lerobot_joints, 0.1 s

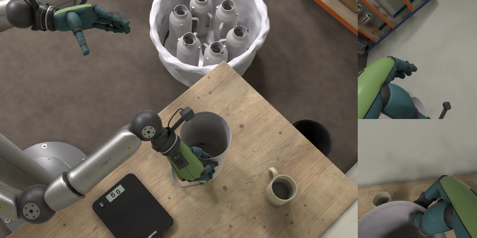R joints 85 1 -60 50 20 -84 114, 807 -40 1180, 56 30 -77, 46 -89 -1, 0, tips 16 39 124, 21 50 126, 6 51 125, -12 48 122, -28 49 109. L joints 70 41 -31 136 24 -96 142, 516 165 1399, 78 -63 1, -63 -77 9, 96, tips 15 12 123, 21 -106 124, 4 -106 125, -13 -107 122, -28 -104 102. Camera 769 -329 2232, -6 35 -93, 99 15 -1
{"right_j1.pos": 85.1, "right_j2.pos": 1.2, "right_j3.pos": -59.6, "right_j4.pos": 50.5, "right_j5.pos": 20.1, "right_j6.pos": -84.5, "right_j7.pos": 114.1, "right_grip.pos": 0, "right_thumb_x.pos": 15.6, "right_thumb_y.pos": 38.8, "right_thumb_z.pos": 123.6, "right_index_x.pos": 21.0, "right_index_y.pos": 50.2, "right_index_z.pos": 125.6, "right_middle_x.pos": 5.5, "right_middle_y.pos": 51.0, "right_middle_z.pos": 124.6, "right_ring_x.pos": -11.8, "right_ring_y.pos": 47.8, "right_ring_z.pos": 121.6, "right_little_x.pos": -28.0, "right_little_y.pos": 48.8, "right_little_z.pos": 109.3, "left_j1.pos": 70.4, "left_j2.pos": 40.8, "left_j3.pos": -30.7, "left_j4.pos": 136.1, "left_j5.pos": 24.5, "left_j6.pos": -95.7, "left_j7.pos": 142.3, "left_grip.pos": 100, "left_thumb_x.pos": 15.0, "left_thumb_y.pos": 12.0, "left_thumb_z.pos": 123.1, "left_index_x.pos": 21.1, "left_index_y.pos": -105.6, "left_index_z.pos": 124.2, "left_middle_x.pos": 4.0, "left_middle_y.pos": -106.2, "left_middle_z.pos": 125.3, "left_ring_x.pos": -12.6, "left_ring_y.pos": -106.9, "left_ring_z.pos": 121.5, "left_little_x.pos": -28.2, "left_little_y.pos": -104.4, "left_little_z.pos": 102.2}

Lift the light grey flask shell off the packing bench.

{"right_j1.pos": 83.7, "right_j2.pos": 4.1, "right_j3.pos": -57.5, "right_j4.pos": 54.0, "right_j5.pos": 23.8, "right_j6.pos": -80.7, "right_j7.pos": 108.1, "right_grip.pos": 1, "right_thumb_x.pos": 22.4, "right_thumb_y.pos": 83.0, "right_thumb_z.pos": 94.6, "right_index_x.pos": 18.0, "right_index_y.pos": 21.4, "right_index_z.pos": 109.6, "right_middle_x.pos": 4.9, "right_middle_y.pos": 38.2, "right_middle_z.pos": 117.3, "right_ring_x.pos": -10.8, "right_ring_y.pos": 41.8, "right_ring_z.pos": 118.6, "right_little_x.pos": -27.9, "right_little_y.pos": 48.7, "right_little_z.pos": 109.3, "left_j1.pos": 70.4, "left_j2.pos": 40.8, "left_j3.pos": -30.6, "left_j4.pos": 136.1, "left_j5.pos": 24.5, "left_j6.pos": -95.7, "left_j7.pos": 142.3, "left_grip.pos": 100, "left_thumb_x.pos": 15.0, "left_thumb_y.pos": 11.9, "left_thumb_z.pos": 123.1, "left_index_x.pos": 21.1, "left_index_y.pos": -105.6, "left_index_z.pos": 124.3, "left_middle_x.pos": 4.0, "left_middle_y.pos": -106.2, "left_middle_z.pos": 125.3, "left_ring_x.pos": -12.6, "left_ring_y.pos": -106.9, "left_ring_z.pos": 121.5, "left_little_x.pos": -28.2, "left_little_y.pos": -104.4, "left_little_z.pos": 102.2}
